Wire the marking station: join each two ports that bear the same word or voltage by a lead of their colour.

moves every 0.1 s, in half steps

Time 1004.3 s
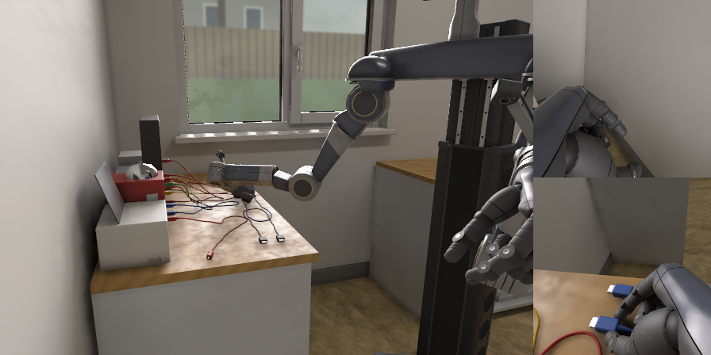C513 R476599591480568570596500528005t516532624i516560625m506544573r490540565l479539559e531569520 L554544338427568503505500600019t515476624i515429625m506457574r490460566l479461560e609576401

R502496500t501520493i503482493m500500497
Rt501513496i502487496m500500497r500500497l501501497
R502494500m500500497r500500497
R502488498500498502500m500500497l500500498
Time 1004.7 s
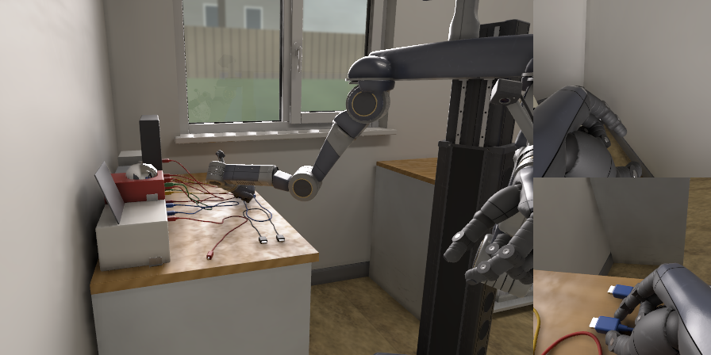C513 R476599591480568570596500528005t516533624i516561625m506544569r490540561l479540555e531569520 L554544338427568503505500600019t515476624i515429625m506457574r490460566l479461560e609576401

R500480498500496502500m500500497r500500497l500500498
R497468494500490500500
R490458486500480500500m500500497r500501497l500501498
R483458477500466500500
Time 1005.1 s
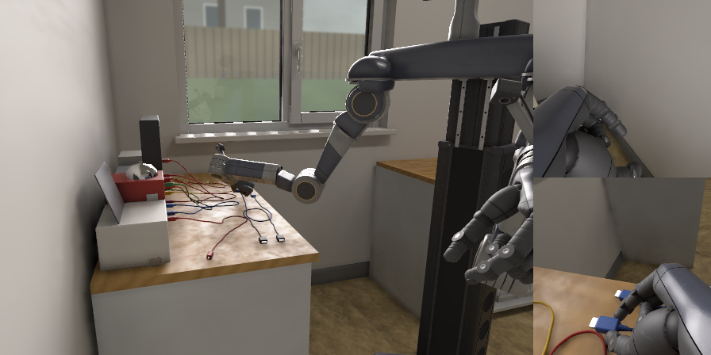C513 R473592589471568567592501539005t516533624i516561625m506544566r490540558l479540553e534570520 L554544338427568503505500600019t515476624i515429625m506457574r490460566l479461560e609576401

R477464473500456500500m500500497r500501498l500501498
R474466470502452500500
R472466470502452500500
R470468470500452500500m500501498r499501499l500501499
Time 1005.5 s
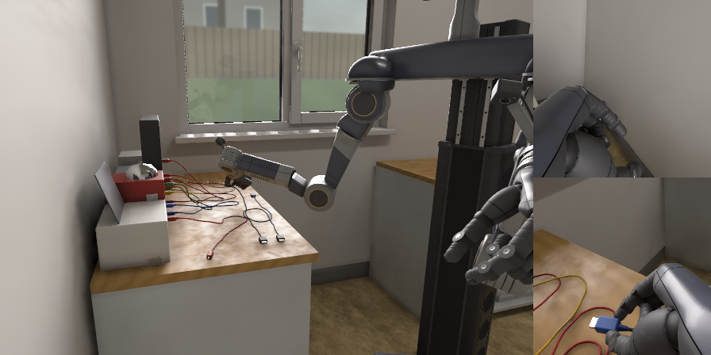C513 R466584582450568553572500569005t516533624i516561625m506544564r490541557l478541551e542575516 L554544338427568503505500600019t515476624i515429625m506457574r490460566l479461560e609576401

R467472473500450500500
R465482477500450500500
R460488480500452502500t502515495i502485494r500502499
R456492482500452502500t502513496i502487495e519504507
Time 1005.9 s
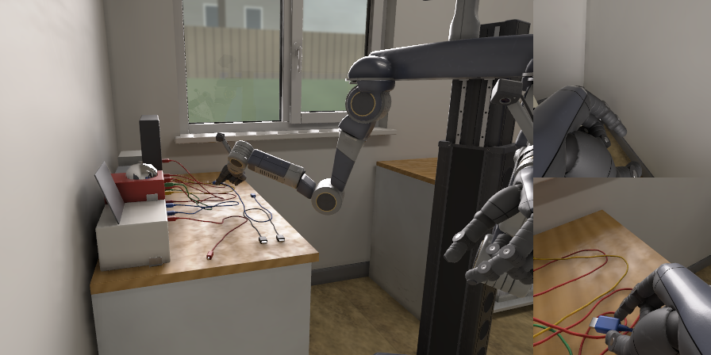C513 R457581576434568531542500591005t516533624i516560625m506545562r490543556l478542551e548578515 L555544338427568503505500600019t515476624i515429625m506457574r490460566l479461560e609576401

R456492482500452500500t502516495i503483494
R456492482500452500500t502519493i503481492
R452492483500452502500t502523491i503478490
R446496485500454502500t502526490i504475489
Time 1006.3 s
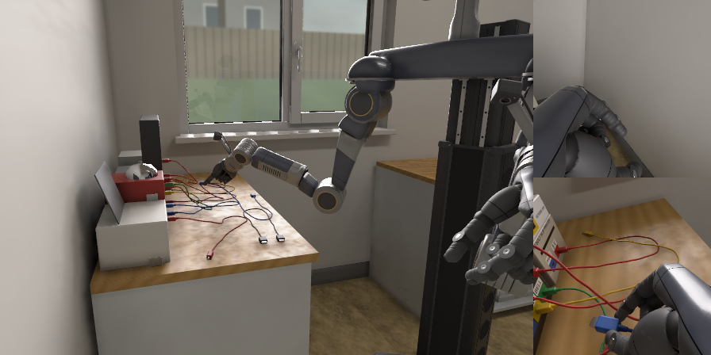C513 R446580571427568505507500600005t516533624i515560625m506545562r490543556l478542551e550578517 L554544338427568503505500600019t515476624i515429625m506457574r490460566l479461560e609576401

R435500487500456500500t503529488i505473487
R423508490500462500500t504530487i506472486
R418516495500470500500e460472539
R425536502500480500500
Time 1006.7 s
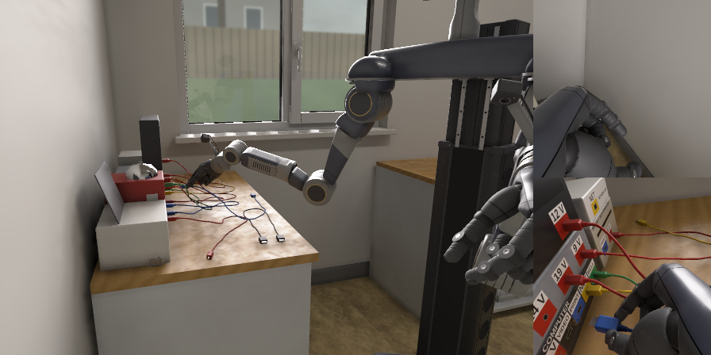C513 R429583568428568486481500598004t517533624i516560625m506545562r490543556l478542551e543573524 L554544338427568503505500600019t515476624i515429625m506457574r490460566l479461560e609576401

R440552512500488500500
R457546522500492500500
R469528534500496500500t502531486i506470486
R482512532500498500500
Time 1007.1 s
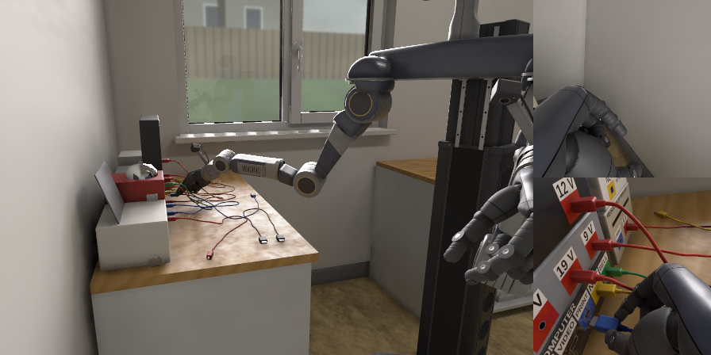C513 R419591574429568482476500597004t516534624i516560625m506545562r490543556l478542551e536568529 L554544338427568503505500600019t515476624i515429625m506457574r490460566l479461560e609576401

R491506521500496500500
R498502512t502524491i505476490
Rt501516495i503483494
Rt501515495i503485495
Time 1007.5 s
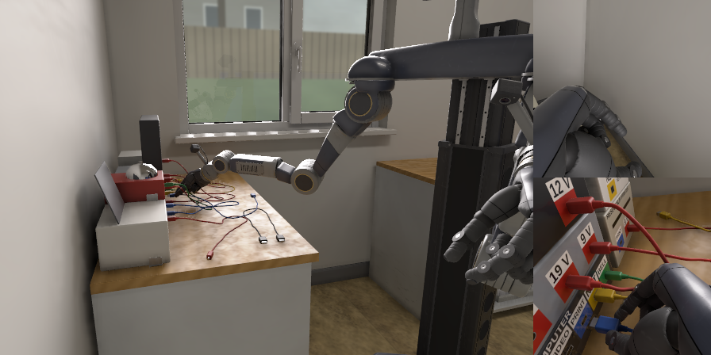C513 R418592576430569481474500597005t516533624i516560625m506545562r490543556l478542551e534566531 L554544338427568503505500600019t515476624i515429625m506457574r490460566l479461560e609576401

hold
R502498498
R498500498500504500500
R495500495502508502500
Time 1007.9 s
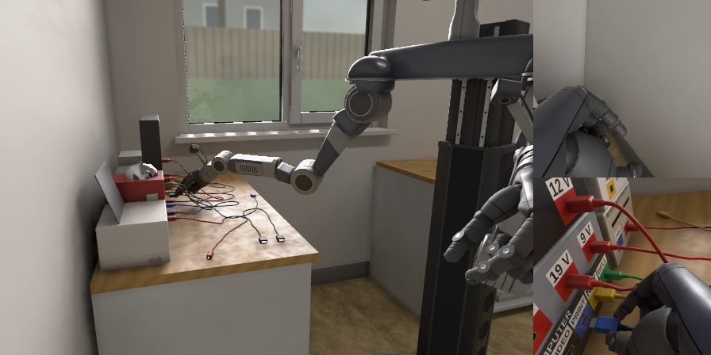C513 R418592575429569483476500597005t516533624i516561626m506545562r490543556l478542551e534566530 L554544338427568503505500600019t515476624i515429625m506457574r490460566l479461560e609576401

hold
hold
R502498500
hold
hold
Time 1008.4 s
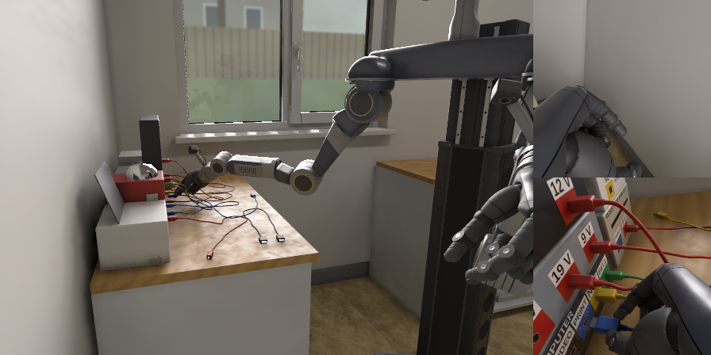C513 R417593575428568484478499597005t516533624i517561626m506545562r490543556l478542551e533566529 L554544338427568503505500600019t515476624i515429625m506457574r490460566l479461560e609576401

R502498500500504500500
R500498500500508502500
R498498498
R496498497500502502500
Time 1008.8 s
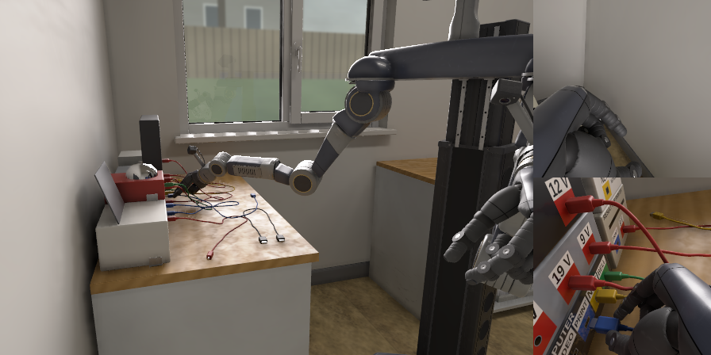C513 R417593575427567487481499598005t516533624i517561626m506545562r490543556l478542551e533566528 L554544338427568503505500600019t515476624i515429625m506457574r490460566l479461560e609576401

R494498499
R492500499
R494498497498502500500
R497498495494504499500
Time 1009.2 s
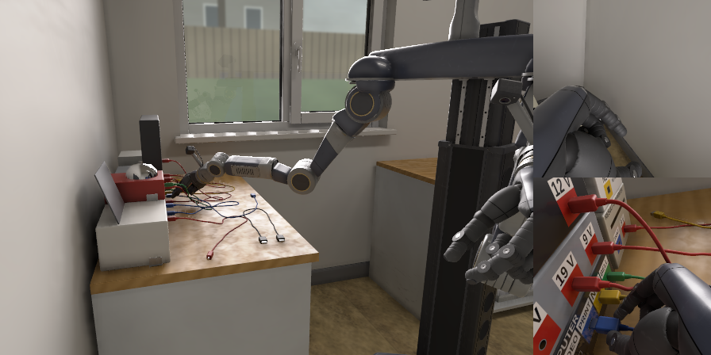C513 R415593575427567487483500598005t515533624i516561626m506545562r490543556l478542551e531565528 L555544338427568503505500600019t515476624i515429625m506457574r490460566l479461560e609576401

R495498495488506498500t502518494i502481493
R493498495482506496500t503521492i503478491
R493498495484504496500t503524491i504475490
R493498495488502498500t504527489i505472488
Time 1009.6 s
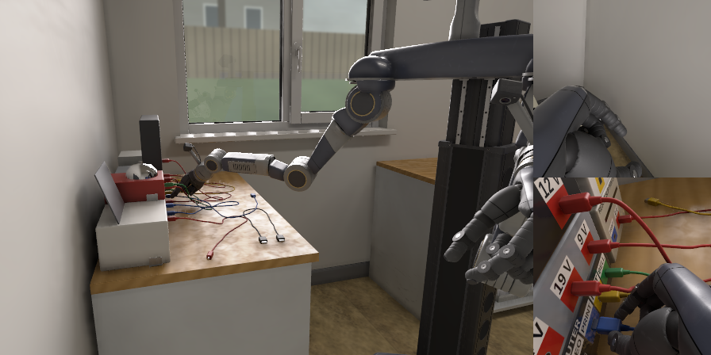C513 R414593575428568483487511599004t513534624i516560625m506545562r490543556l478542551e528563529 L555544338427568503505500600019t515476624i515429625m506457574r490460566l479461560e609576401

Rt505530487i506470485
Rt506531486i506468484
hold
hold
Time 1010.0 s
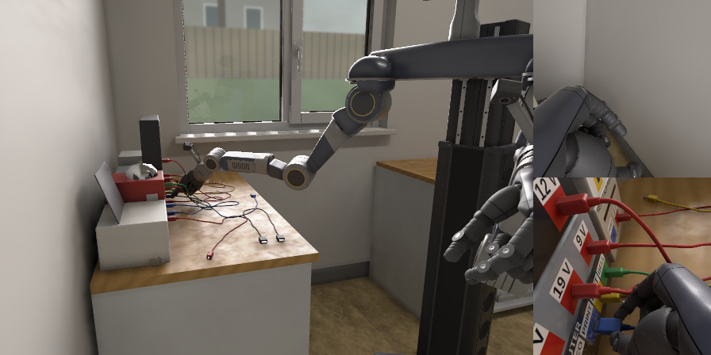C513 R414593575428567482488513598003t511534623i516560625m506545562r490543556l478542551e528562529 L554544338427568503505500600019t515476624i515429625m506457574r490460566l479461560e609576401

hold
hold
hold
hold
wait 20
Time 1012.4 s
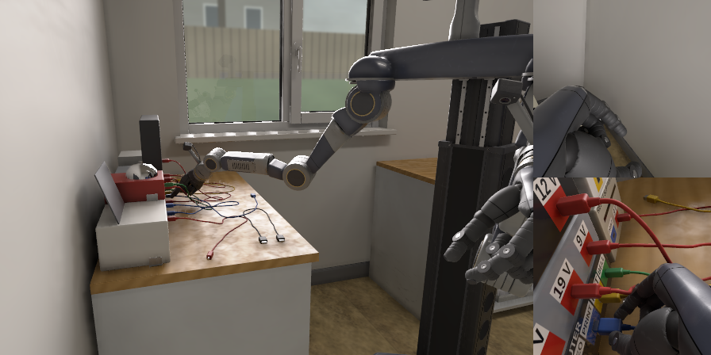C513 R414593575428567482488513598004t512534624i516560625m506545562r490543556l478542551e527562529 L555544338427568503505500600019t515476624i515429625m506457574r490460566l479461560e609576401

hold
hold
hold
hold
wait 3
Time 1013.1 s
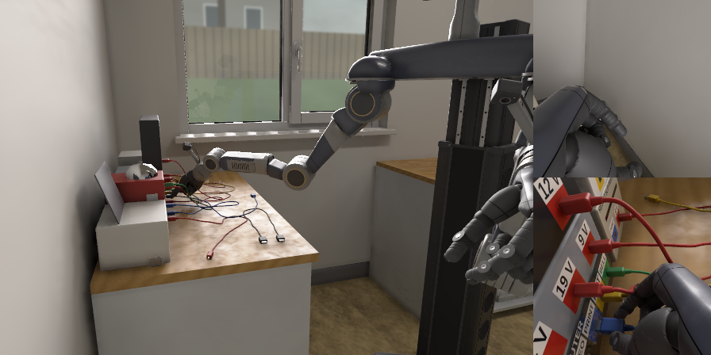C513 R414593575428567482487513598003t511534623i516560625m506545562r490543556l478542551e527562529 L555544338427568503505500600019t515476624i515429625m506457574r490460566l479461560e609576401

hold
hold
hold
hold
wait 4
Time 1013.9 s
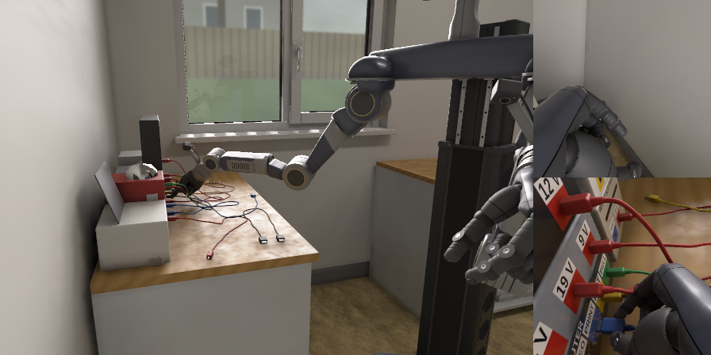C513 R414593575428567482487513598003t510534623i516560625m506545562r490543556l478542551e527562529 L554544338427568503505500600019t515476624i515429625m506457574r490460566l479461560e609576401

hold
hold
hold
hold
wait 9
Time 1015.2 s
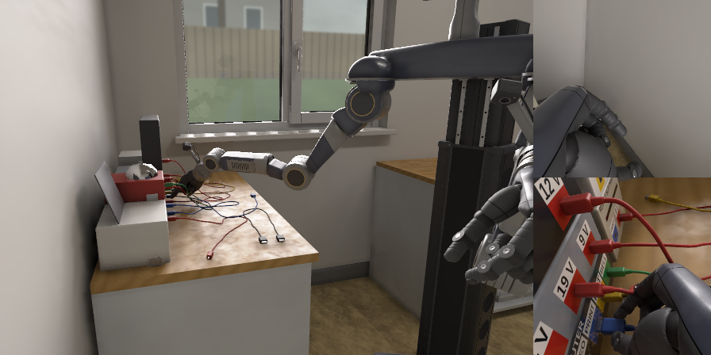C513 R414593574428567482487513598003t509535623i516560625m506545562r490543556l478542551e527562529 L554544338427568503505500600019t515476624i515429625m506457574r490460566l479461560e609576401

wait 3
R499498496
R497496495500500500500t510536482i507463479
R495496493t510537481i507462478
R493496491498500502500
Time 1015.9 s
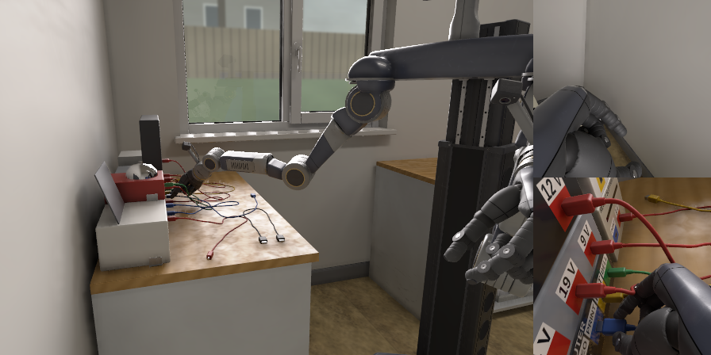C513 R413592574428567482488513598002t508535623i516560625m506545562r490543556l478542551e527562529 L555544338427568503505500600019t515476624i515429625m506457574r490460566l479461560e609576401

R493496489489504507500t512537481
R492496485482506512500
R490498483482508516500
R490498483483508518500
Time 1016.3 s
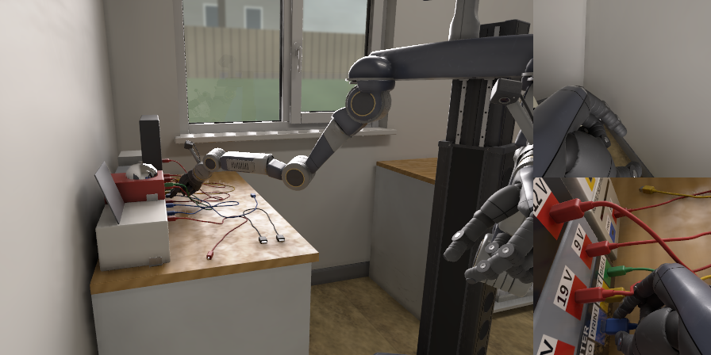C513 R412592574422560480492522597001t505537622i517561626m506545562r490543556l478542551e527562528 L554544339427568503505500600019t515476624i515429625m506457574r490460566l479461560e609576401

R489498480486508516500
R487498480488506513500
R484498482493504509500
R482496481497502504500
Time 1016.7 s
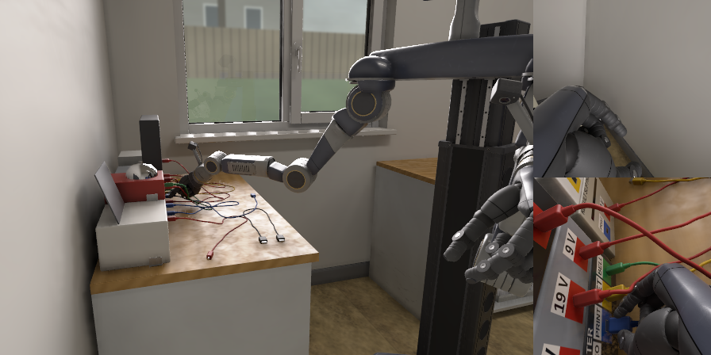C513 R412592573416551481497530595000t504540621i517563626m506545562r490543556l478542551e527564526 L555544339427568503505500600019t515476624i515429625m506457574r490460566l479461560e609576401

R484496482498500502500t515532484i507459477
hold
hold
R490496486
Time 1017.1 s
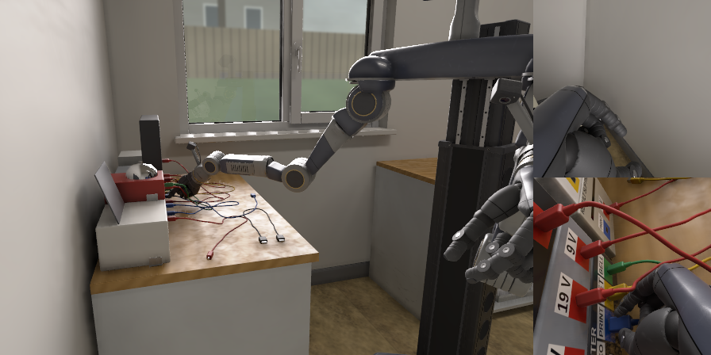C513 R411592573416551482498531595000t504541620i517564626m506545562r490543556l478542551e526563525 L555544339427568503505500600019t515476624i515429625m506457574r490460566l479461560e609576401

R487496488
R487496490
hold
hold
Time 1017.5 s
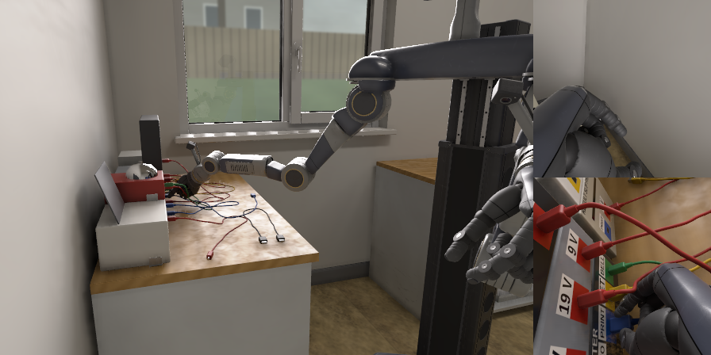C513 R410591573416551482498531595000t503542620i516564626m506545562r490543556l478542551e526563526 L555544338427568503505500600019t515476624i515429625m506457574r490460566l479461560e609576401

R494498497t516530485i507458477e499496508
R497500504500500500500t515520492i505467485m500499503r500499502l500499501e501496510
R499500506t513502500i501487495m500498507r500498505l501498505e499496506
R499500504t512489503i499502499m500499510r500496507l500499506
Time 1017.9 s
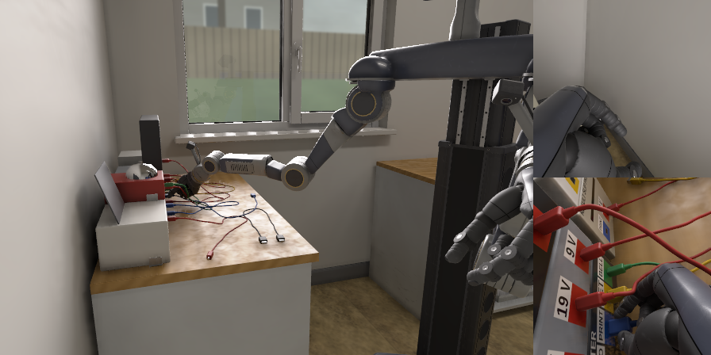C513 R411592574416552482498531595000t505537622i516562625m506543567r490542559l478540553e526562527 L555544338427568503505500600019t515476624i515429625m506457574r490460566l479461560e609576401

R500500502t512488504i498505500m500500505r500498507l501498507
Rt511490502i498506500m500500502r500499505l500499506
Rt507493501m500500502r500501503l501499505
Rt506494501i499503500r500500502
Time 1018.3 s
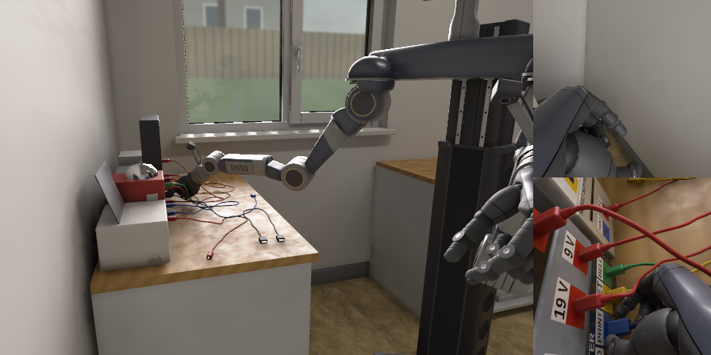C513 R411592574416551482498531595012t515528624i515566625m507543572r490540565l479539561e526562527 L555544338427568503505500600019t515476624i515429625m506457574r490460566l479461560e609576401

Rt505495501r500500501
Rt504495501m500500502
hold
Rt503490501i500507500
R500496498500500500500t503489501i500508500l500500499
Rt502488500i500508500
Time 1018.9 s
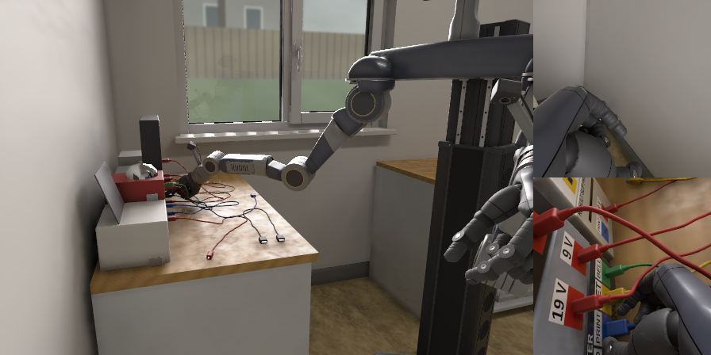C513 R411592574416552482498531595017t516524624i515569625m507543574r490540566l479539561e527562527 L555544338427568503505500600019t515476624i515429625m506457574r490460566l479461560e609576401

Ri500508500
R500496500t502491501i500507501l500500499
R510490499t502492501i500507501
R523480497
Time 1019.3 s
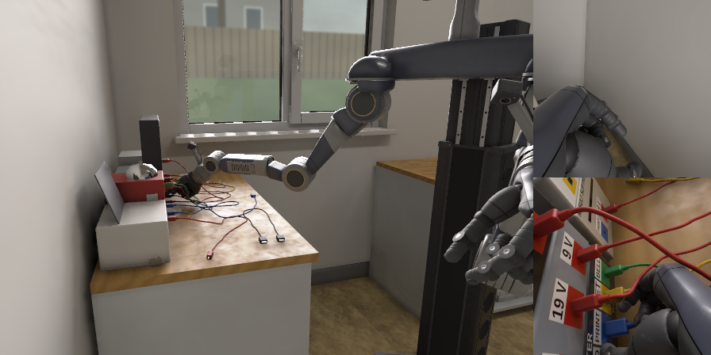C513 R412591574416551482498531595028t517517625i515575625m507543574r490540566l479539560e527563527 L554544338427568503505500600019t515476624i515429625m506457574r490460566l479461560e609576401

R544466490t500498500
R565454479t498505500i501500500
R585440467t497507500i500496500
R598432461i500495500
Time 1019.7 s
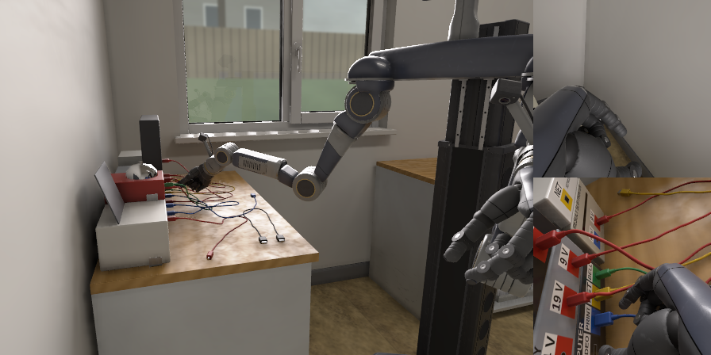C513 R424582570416551482499531595027t516518625i515577626m507543574r490540566l479539560e537571523 L554544338427568503505500600019t515476624i515429625m506457574r490460566l479461560e609576401

R605428468500500500500
R605434482500504498500
R597462501505522495500i500499500e543520482
R584492517509540493500
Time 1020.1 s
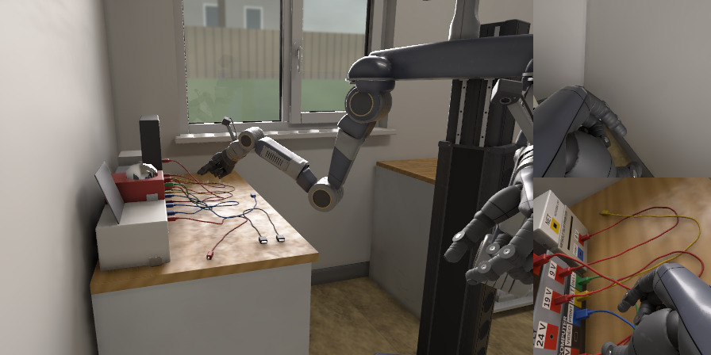C513 R446570566416553489506529595023t515521625i515573626m507543574r490540566l479539560e548577518 L555544338427568503505500600019t515476624i515429625m506457574r490460566l479461560e609576401

R569512526509550491500
R561520528508552489500
R558524530508554487500
R556524532508556485500
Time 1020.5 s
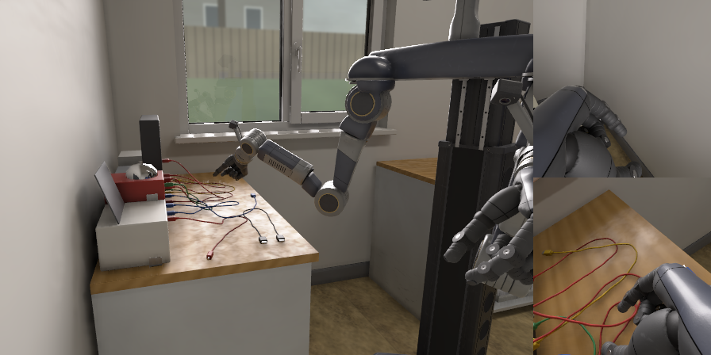C513 R460574574423559524544521587022t515521625i515573626m507543574r490540566l479539560e551579514 L554544338427568503505500600019t515476624i515429625m506457574r490460566l479461560e609576401

R554522532506556485500
R554522532506556487500
R554524534506554487500
R554524534506554485500
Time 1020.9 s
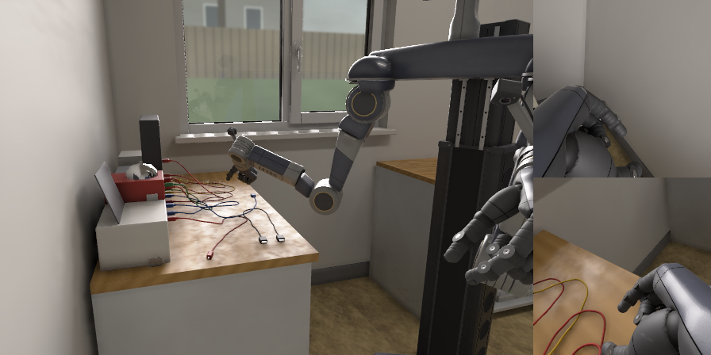C513 R473579582446564555577511563022t515521625i515573626m507543574r490540566l479539560e546577514 L554544338427568503505500600019t515476624i515429625m506457574r490460566l479461560e609576401

R552524533502554484500e463480521
R548524533500552486500
R540530532499542490500
R527538524499530492500
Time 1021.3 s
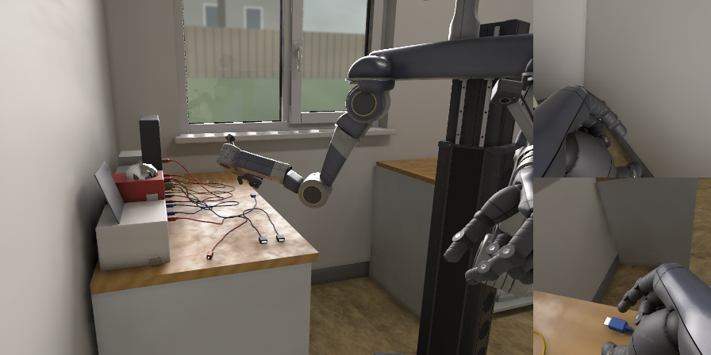C513 R484585590477568570595502530022t515521625i515573626m507543574r490540566l479539560e538573518 L554544338427568503505500600019t515476624i515429625m506457574r490460566l479461560e609576401

R516534516499516496500
R507524509
R503514505
hold
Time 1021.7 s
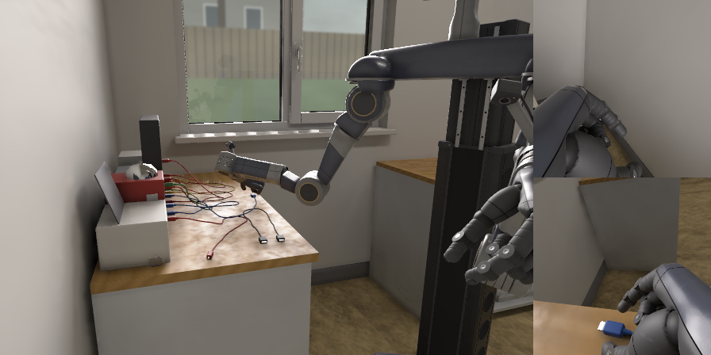C513 R486591592483568571597500523022t515521625i515573626m507543574r490540566l479539560e537572519 L554544338427568503505500600019t515476624i515429625m506457574r490460566l479461560e609576401

hold
hold
R508506503t500506500i500494500
R511516506
R513524506t500506500i500493500
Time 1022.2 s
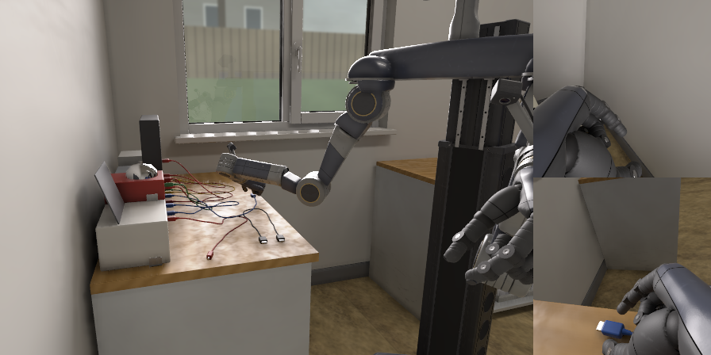C513 R487593593483568571597500524016t515525625i515569626m507543574r490540566l479539560e538573519 L554544338427568503505500600019t515476624i515429625m506457574r490460566l479461560e609576401

R511526506t500505500i500493500
R507524505t500505500i500493500
R504520503t500505500i500493500
Rt500505500i501493500
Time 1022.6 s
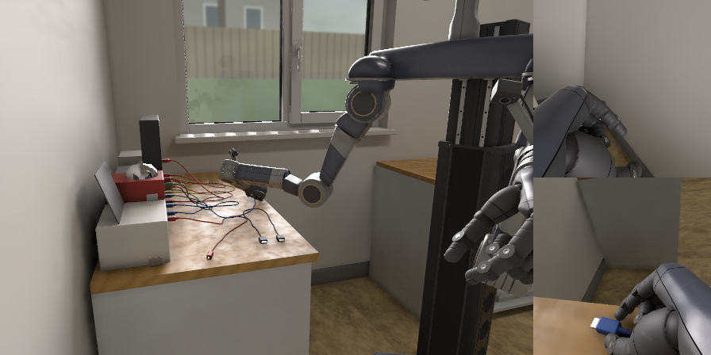C513 R488599594483568571597500524007t515530625i515561626m507543574r490540566l479539560e539573518 L554544338427568503505500600019t515476624i515429625m506457574r490460566l479461560e609576401

R502502498t500502499i501497499
Rt501513496i503486495m500500498r500500498l500500498
Rt502525490i504475488m500500497r500500497
Rt503533486i506469484m500500497r500500497l501500497
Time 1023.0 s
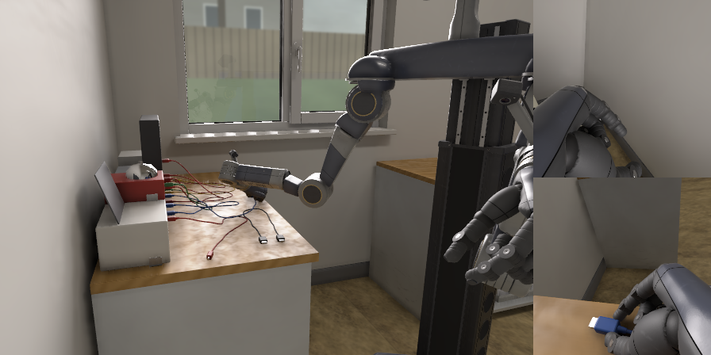C513 R488599594483568571597500524005t516532624i518559626m507543573r490540564l479539558e539573518 L554544338427568503505500600019t515476624i515429625m506457574r490460566l479461560e609576401

R502498500500502500500t503532486m500500497r500500497
Ri503469484m500500497r500500497l501501497
Rt504532486m500500497r500500497
Rm500500497r500500497l500500498
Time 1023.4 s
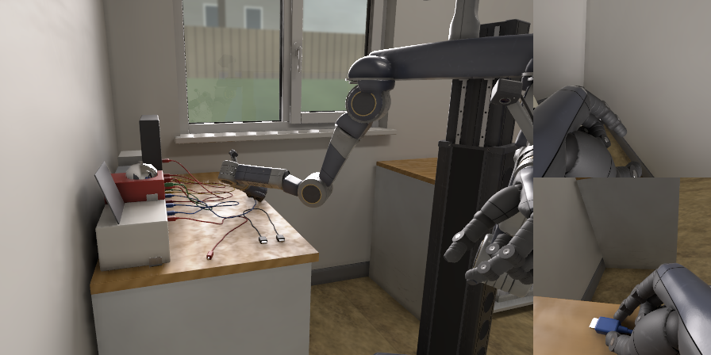C513 R488599594483568571597500523004t515532624i516559625m507544569r490540561l479540555e539573518 L554544338427568503505500600019t515476624i515429625m506457574r490460566l479461560e609576401

R502486498m500500497r500500497l500500498
R499472492500498500500
R489456474500490500500m500500497r500501498l500501498
R478446455500480500500
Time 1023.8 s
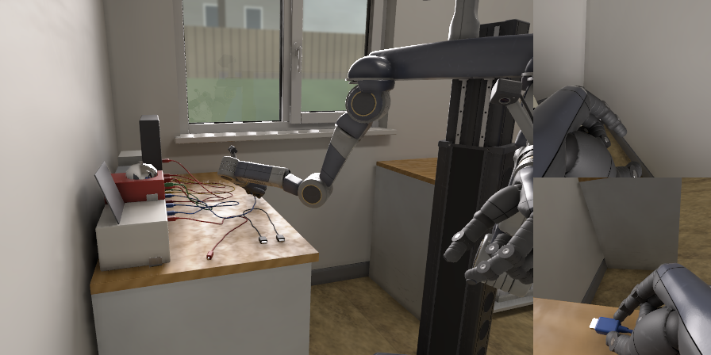C513 R487594591481569570597500526004t515532624i516559625m507544566r491540558l479540553e539574517 L554544338427568503505500600019t515476624i515429625m506457574r490460566l479461560e609576401

R461444432500468500500
R447448416500460500500t505531486m500501498r499501499l500501499
R442450407500456500500e512508484
R443450412500456500500e510506489
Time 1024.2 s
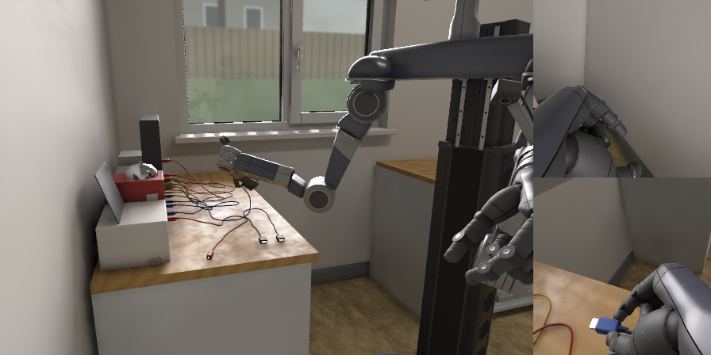C513 R475583574462569562586500552004t515533624i516559625m507545563r490541557l478541552e542576513 L554544338427568503505500600019t515476624i515429625m506457574r490460566l479461560e609576401

R454458425500462500500r500501499l500501499
R463466443500470502500
R475476460500480502500
R487486478500488500500
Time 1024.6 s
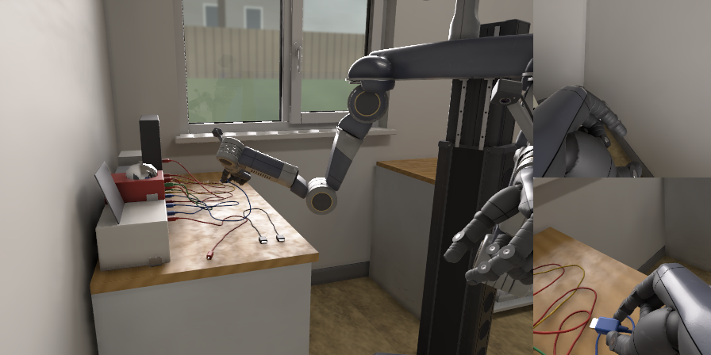C513 R466575560449569552571500570004t515533624i516559626m507545563r490542556l478542551e542576511 L554544338427568503505500600019t515476624i515429625m506457574r490460566l479461560e609576401

R495494491502494500500
R500496498
R502498500
hold
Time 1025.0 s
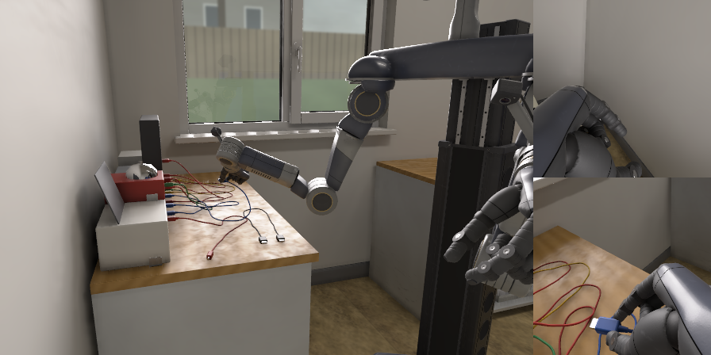C513 R465575558448568551569499572004t515533624i516559626m507545563r490542556l478542551e542576511 L554544338427568503505500600019t515476624i515429625m506457574r490460566l479461560e609576401

hold
B498496500
B494489499
B490480499
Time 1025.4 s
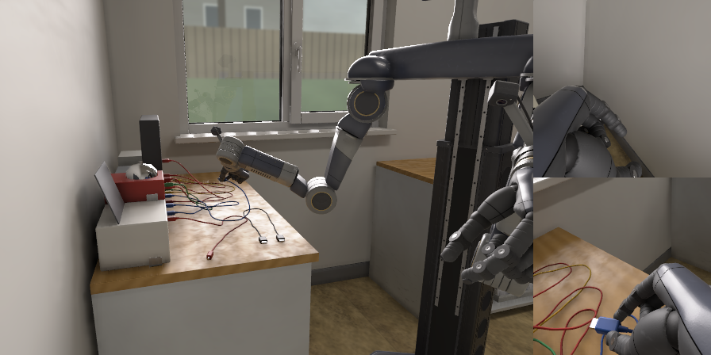C513 R465574561448568552570499572004t515533624i516559626m507545563r490542556l478542551e542576513 L554545341427568504505500600019t515476624i515429625m506457574r490460566l479461560e609576403

R501502508498500500500 B486473498
B483465498
B479459498
B476453498
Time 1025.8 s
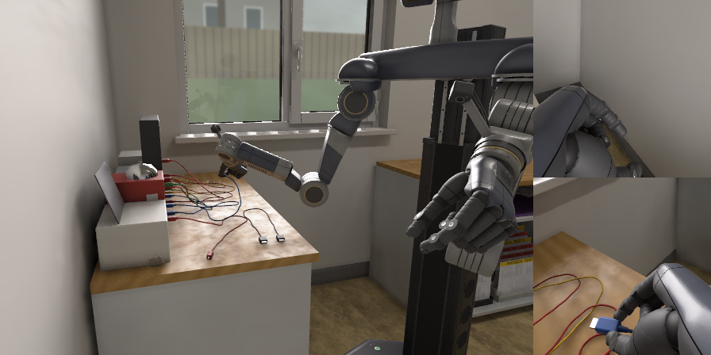C513 R462574581448568551570500571004t515533624i516559626m507545563r490542556l478542551e539576530 L550544359427568504505500600019t515476624i515429625m506457574r490460566l479461560e605576419

B474449497
R502500502 B472445496
Rt506531486r500501500 B471442496
B470440496
